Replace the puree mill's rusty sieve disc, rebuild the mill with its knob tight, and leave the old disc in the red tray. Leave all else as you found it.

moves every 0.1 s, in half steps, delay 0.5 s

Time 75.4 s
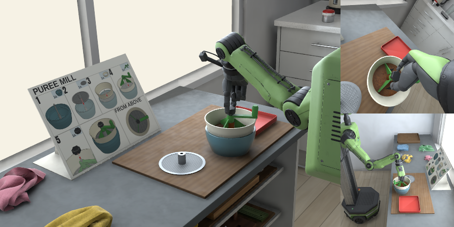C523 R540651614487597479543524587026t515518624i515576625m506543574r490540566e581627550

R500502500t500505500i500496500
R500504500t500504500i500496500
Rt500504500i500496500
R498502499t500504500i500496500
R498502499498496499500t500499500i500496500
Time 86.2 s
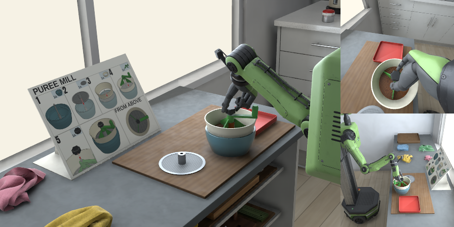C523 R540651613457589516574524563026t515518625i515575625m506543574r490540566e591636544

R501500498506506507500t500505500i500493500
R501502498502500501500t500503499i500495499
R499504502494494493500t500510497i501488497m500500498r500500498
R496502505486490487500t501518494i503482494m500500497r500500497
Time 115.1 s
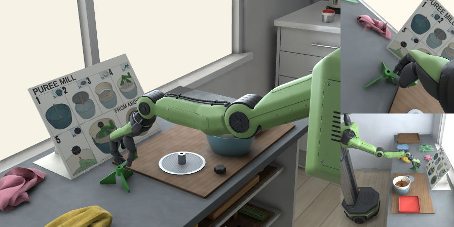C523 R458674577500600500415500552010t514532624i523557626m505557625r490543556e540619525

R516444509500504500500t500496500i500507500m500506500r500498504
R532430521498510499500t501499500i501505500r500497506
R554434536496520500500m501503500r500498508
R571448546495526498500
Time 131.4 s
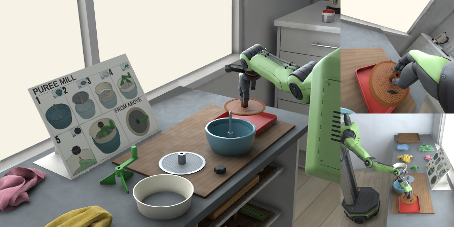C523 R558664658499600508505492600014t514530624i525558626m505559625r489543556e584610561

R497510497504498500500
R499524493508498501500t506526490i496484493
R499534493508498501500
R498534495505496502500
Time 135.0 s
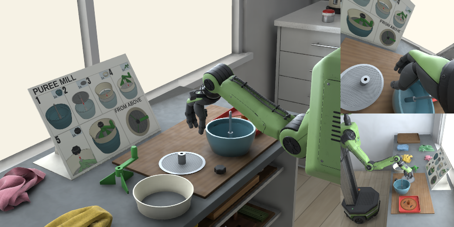C523 R507664600500600502450498587034t515522624i524571625m506571626r490540566e574640534

R497508497
hold
hold
hold
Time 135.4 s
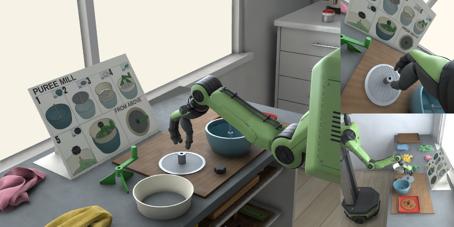C523 R500670592501600500441500581034t515522624i524571625m506571626r490540566e569642528

R499518497t500504500i500496500m500495500
R497534497500498500500t500505500i500495500m500494500
R497536497i500495500m500494500
R498528499t500504500i500495500m500494500
R500516500t499504500i500495500m500494500
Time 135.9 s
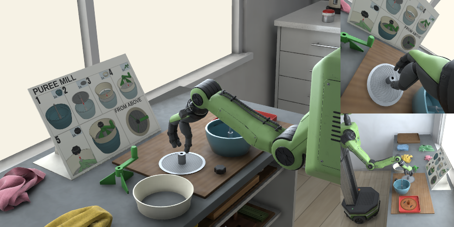C523 R500671592500600500441500581034t515522624i524571625m506571626r490540566e569643528

R500504500500500500500t499504500i500495500m500499499
R501500498t500501500i500495500
Rt500499500i500495500
Rt500501500i500498500
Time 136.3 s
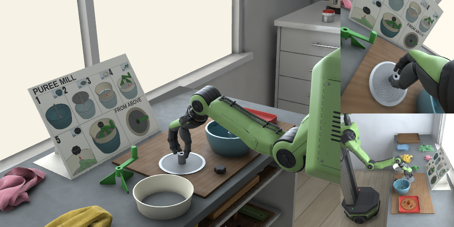C523 R500678592500600500440500580022t516527624i524565625m506564626r490540566e570644526

Rt501512497i499495498m500494498r500500499
Rt502520494i498491497m500490497r500500497
Rt501518495i498492497m500492497
Rt501519493i498491496m499491496r500500497
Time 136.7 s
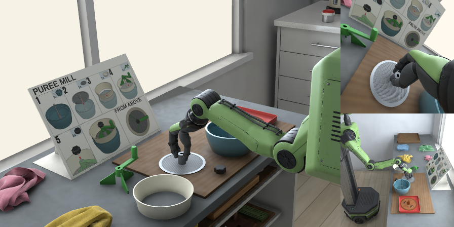C523 R500678591500600500440500580018t515529625i524561626m506564625r490540566e570644526

Rm499490496r500500497
R500496500t502520493i499491496
R500482500t502520493i499490497r500500497
R501462503500502500500t502521493
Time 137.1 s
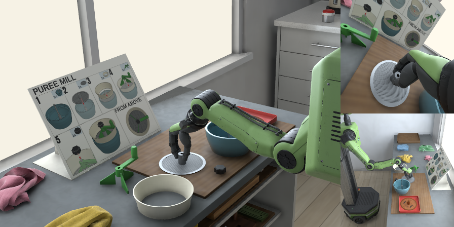C523 R500679591500600500440500580015t515531624i524559625m507562625r490540563e570644526

R506436505500504500500m500489495r500501497
R514414508500508500500t502523492i497489496m500488495
R528406515500514500500t502525490i497488495m500487494r500501498
R544410524500520500500t502526490m499486494r500501498
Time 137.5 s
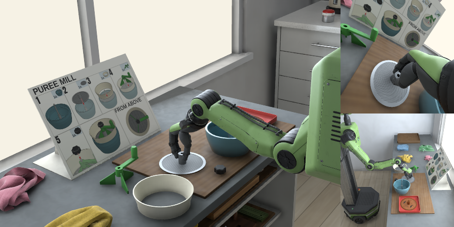C523 R500677591500600500440500580014t515531624i524559625m506562625r490540560e570644526

R559420534500526500500
R570432539500532500500t503526490r500501499
R578444542498534499500
R579456545498536499500
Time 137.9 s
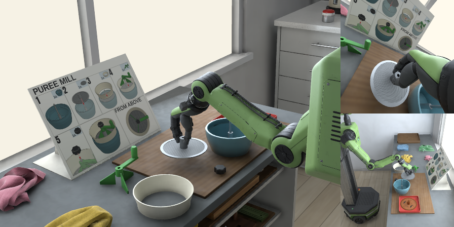C523 R503660593500600500446500584014t515532624i524558625m506562625r490541557e570641531

R580466545500538500500
R579476543500536500500
R570488539501532498500
R560498532501528498500
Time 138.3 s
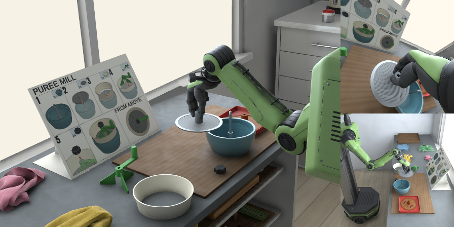C523 R518645601500600500466500594013t515532624i523558625m505562625r490543556e575636540

R539510520500518500500
R520516509500508500500
R509512504
R504504502500502500500
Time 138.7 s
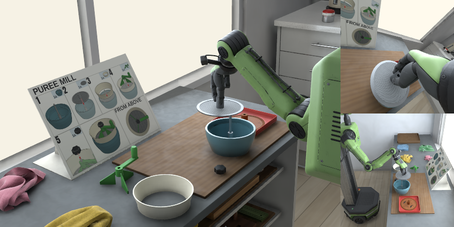C523 R534640611500600500493500600013t515532624i523558625m505562625r490543556e584632547

hold
hold
R498502499502494496500
R496506498502490496500
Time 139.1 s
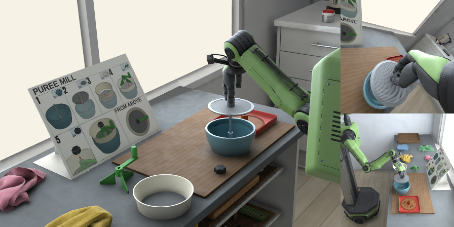C523 R540643614500600500502500600013t515532624i523558625m505562625r490543556e588632548

R495510498502492496500
R496510498
R500512500
R500516500500500500500
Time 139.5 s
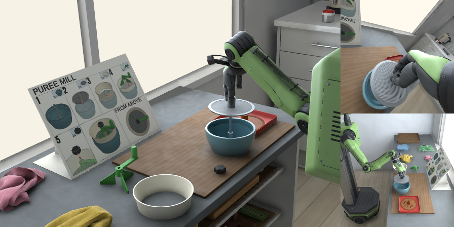C523 R540643614501600500501500600013t515532624i523558625m505562625r490543556e589632548

R501520498
R501526498t502526489m500486493r500501500
R500536500500498500500
R500548500500496500500
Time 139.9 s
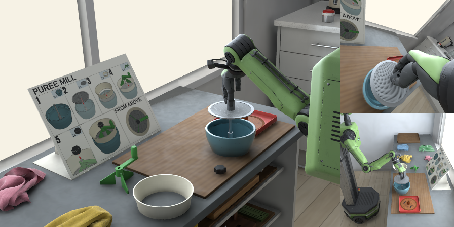C523 R540646614502600501497499600013t515532624i523558625m505562625r490543556e589633547

R500552500
R500548500500496500500
R500536500
R500524500
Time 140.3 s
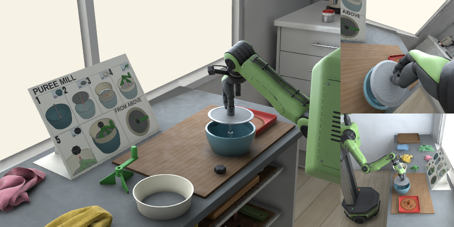C523 R539652614502600500497500600013t515532624i524558625m506562625r490543556e590635545

R501514498
hold
hold
R500500500t500520493i499492497m500490495
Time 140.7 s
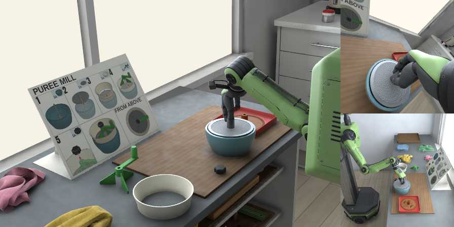C523 R539662614502600500494500600013t515531624i523558625m506562625r490544556e592639542

R500498500t500507498i500497499m500496498
Rt500499500i500501500m500501500
R500494500t500498500i499502500m500502500
R500480500t500497500i499503500m500503500
R500464500500502500500i500503500
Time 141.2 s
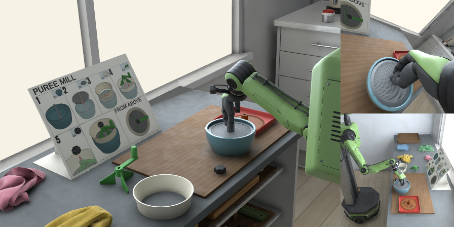C523 R540664614502600500494500600013t515531624i524558625m506562625r490544556e593639541

R500446500500504500500t500498500i500502500
R496436498500504500500t500499500i500503500r500499503
R489444491500498500500i500503500r500497506
R477464478498490499500r500497506
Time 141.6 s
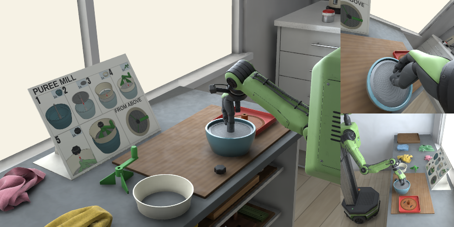C523 R540661614502600501494500600020t515528624i523561625m506565625r490544556e592639542

R460484462497480497500r500498506
R444498450495470496500i500501500r500500505
R435506444495466496500
R434508442495466498500t500501500r500500502
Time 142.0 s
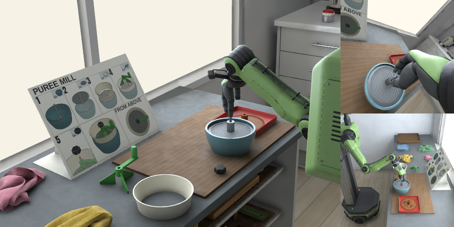C523 R538649612502600500494500600023t515527624i524565625m506566625r490541560e589635545

R434510442495464498500
R434514442495464496500
R434516442495464496500
R434516442495464498500
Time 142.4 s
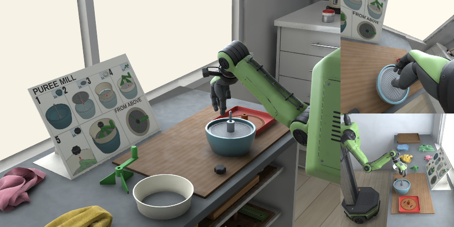C523 R528648603505600498475503597024t515527624i524566625m506566625r490541565e582637541

R435516440495466498500
R435516440495466498500
R434518442495464496500
R434520442495464496500
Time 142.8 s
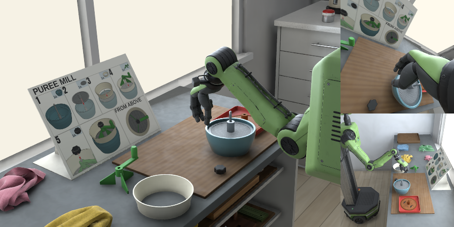C523 R514651590508600496450507586023t515528624i524566625m506566625r490540566e572640534

R433520439495464498500
R432520436495464498500
R432522438495466498500
R430524437495466496500
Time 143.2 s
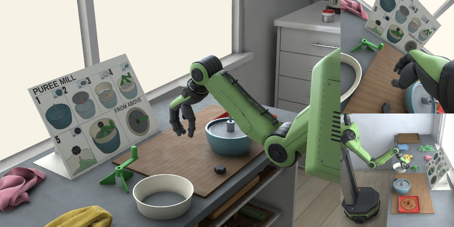C523 R498655576513599495426513566023t515528624i524566625m506566625r490540566e562640526

R429528435494464495500
R430528433495466496500
R434530437495470498500
R443530446496476498500
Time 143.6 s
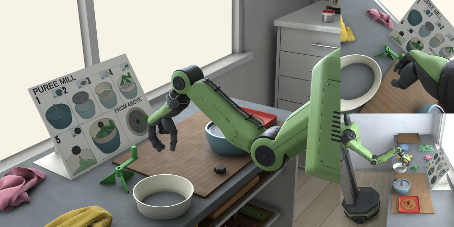C523 R484660563517598495412517544023t515528624i524566625m506566625r490540566e553638518

R464526464498484499500
R482522481
R493514490500498500500
hold
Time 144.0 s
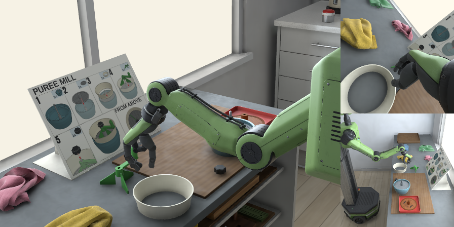C523 R470666550521598496405522522023t515528624i524566625m506566625r490540566e543632512

R499500497500500500500
R498500499
hold
hold
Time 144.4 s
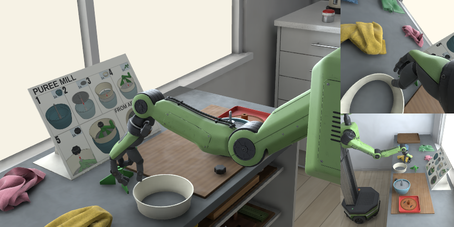C523 R465671545522597497404523514023t515528624i524566625m506566625r490540566e540630510

R500496496500498500500
R499492488500494500500
R499498488
R498504495500498500500
R499504497
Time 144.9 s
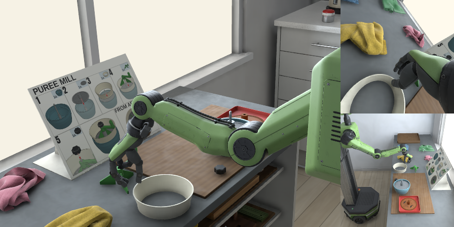C523 R465671545522597497404523514023t515528624i524566625m506566625r490540566e540629510

R501502498
hold
R500500500
hold
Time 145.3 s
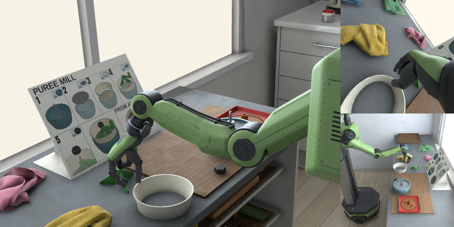C523 R465670543522597497403523512023t515528624i524566625m506566625r490540566e540630509

hold
R504510500t500503500i500495500m500496500
R506522501
R509530500500502500500t500503500i500495500m500496500
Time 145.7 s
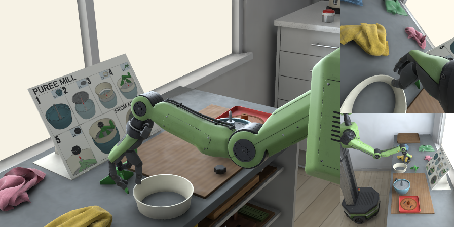C523 R465671543522597497403523511023t515528624i524566625m506566625r490540566e540630509

R509534500t500503500i500495500m500496500
R507528499500502500500i500495500m500496500
R504518500t500503500i500495500m500496500
R503510499t500503500i500495500m500495500
Rt500503500i500495500m500495500
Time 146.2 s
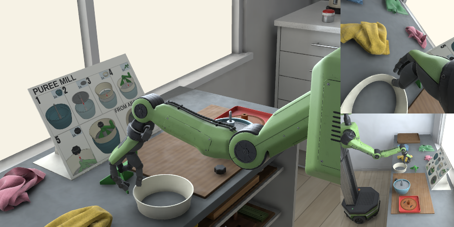C523 R465674543522597497403523512017t515530624i524562625m506562625r490540566e541632508

R500500500t499503500i500495500m500495500
Rt499503501m500495500
Rt500503500
Rt500505500
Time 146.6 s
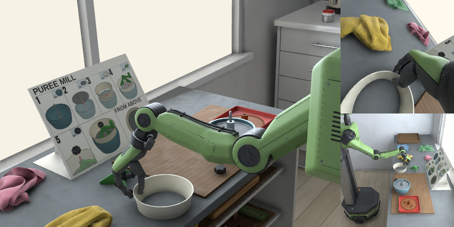C523 R467679543522597497403523513007t516534624i524556626m506557625r490540566e542633508

Rt501508497i499495498m500497498
Rt502520491i497489495m499491494r500500497
Rt504532484i495483492m498485490
Rt505533482i495483491m498484490r500500497
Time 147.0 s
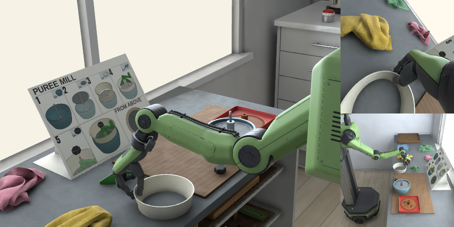C523 R467680543522597497403523513000t515537625i524551626m506551626r490540566e542633508

R500496500i495483492r500500497
R500482500t505532483r500500497
R502466501r500500497
R506454507i496482491r500500497
R514448517500506500500
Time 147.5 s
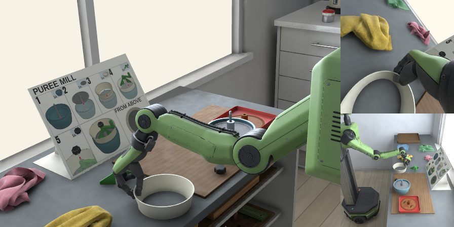C523 R467680543522597497403523513000t515540623i523550625m507550624r490540563e542633508

R532448536500518500500r500501497
R548454553498530499500
R555460562498536499500
R555462562501536498500r500501499
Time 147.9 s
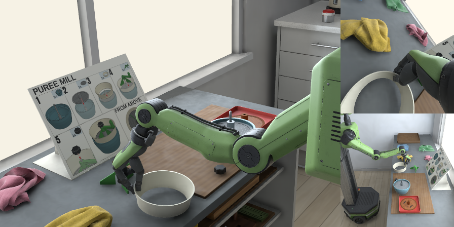C523 R468673543522597497403522513000t515539623i523550625m507550624r490540559e542633508

R553464562501536498500
R553468562501536498500
R553470562501536498500
R554470560501536498500
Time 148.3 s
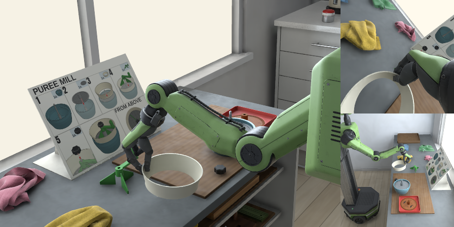C523 R478662555520598492409522535000t514539624i522549625m507550624r490541557e546634513

R552472559501536498500
R550474558501538498500
R552474559500538500500
R553474557501536498500
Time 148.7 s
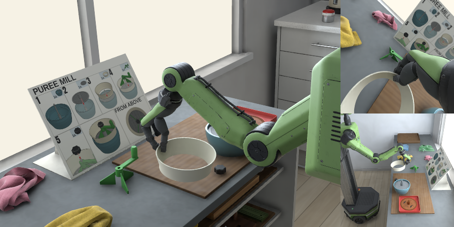C523 R488656566518597487420522556000t514539624i522549625m507550624r490542556e552635522

R553474557501536498500
R553476557501536498500
R553478557501536498500
R553478557500536500500
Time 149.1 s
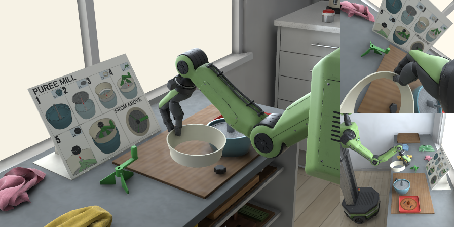C523 R499650579514597483439522576000t514539624i522549625m507550624r490542556e558633530

R554476560500536500500
R556478561501536498500
R558478561500536500500
R560480562500536500500
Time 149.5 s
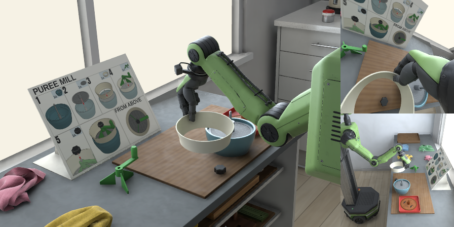C523 R512644593509597479466522591000t514539624i522549625m507550624r490542556e564630539

R563482564500536500500
R566482567500536500500
R568484573500536500500
R570488574500534500500
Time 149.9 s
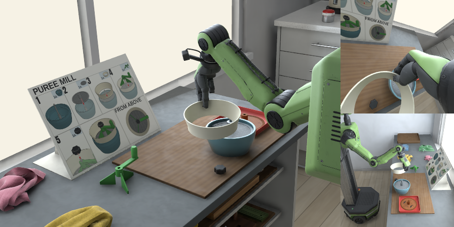C523 R524639606503598478493522597000t514539624i522549625m507550624r490542556e569624547

R562500566500528500500
R552516554502522501500
R533538533502516501500
R514554513500510500500
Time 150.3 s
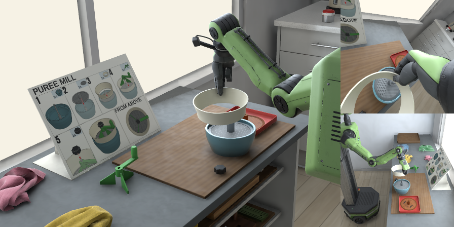C523 R536636620497597478517523596000t514539624i522549625m507550624r490542556e575616555

R504550502500506500500
R500534500500504500500i496484492r500501500
R501518498
R499506497
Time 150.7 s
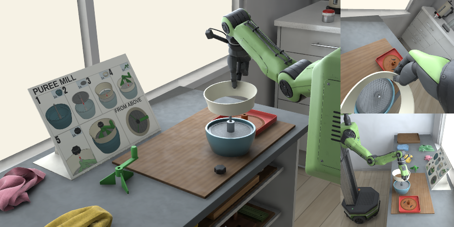C523 R547639632492597478533523591000t514539624i522549625m507550624r490542556e579611560

Rt505533483i495486493
hold
hold
R503504499497504501500
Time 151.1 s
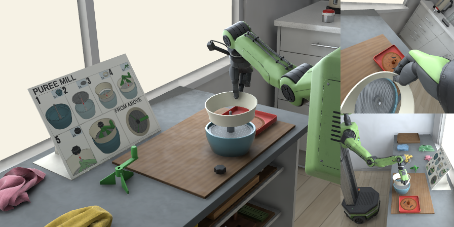C523 R548648632492597478537523590000t515539624i524549625m507550624r490543556e580614558

R503512499496508500500
R505518498493514501500
R506522496490520502500
R506526496490520502500
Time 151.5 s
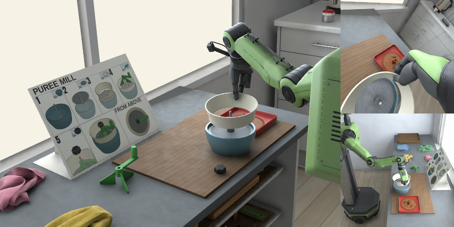C523 R547648632492597479536523590000t515539624i523549625m507550624r490543556e580614558

R506528496491516500500
R503532497
R501532498
R500528500500500500500
